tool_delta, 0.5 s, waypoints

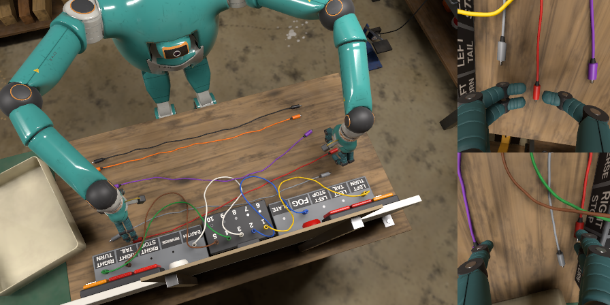R -300 1079 200, 0 100 -2, 30 -2 -95, 126, tips 0 -75 145, 12 74 147, -12 74 147. L 359 1078 410, 0 100 0, -43 0 90, 22, tips 0 20 130, 12 -19 131, -12 -19 131. Base. Camera 1110, 1 94 35, 100 -1 0

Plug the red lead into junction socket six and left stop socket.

R500508511500500500500t500501500i500499500m500500500 L500500500t500500500i500500500m500500500 B500500500
